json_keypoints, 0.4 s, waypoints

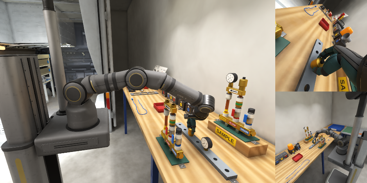R 604 -47 48, 1 0 -100, 27 96 0, 28, tips 13 17 104, 20 58 105, 6 59 105. Base. Camera 188 -637 447, 20 94 -27, 98 -21 -1
{"arm": {"points": [603.3, -46.8, 168.3, 597.4, -70.2, 48.3, 610.4, -23.7, 48.2], "thumb": [13.0, 17.3, 104.1], "index": [20.2, 57.8, 105.1], "middle": [5.6, 58.6, 105.0]}, "base": [0.0, 0.0, 0.000]}

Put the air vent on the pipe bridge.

{"arm": {"points": [603.5, -47.2, 176.4, 600.2, -62.5, 56.4, 607.8, -32.5, 56.4], "thumb": [13.1, 29.7, 101.9], "index": [18.9, 52.4, 103.8], "middle": [5.4, 52.4, 103.7]}, "base": [0.0, -0.1, 0.000]}
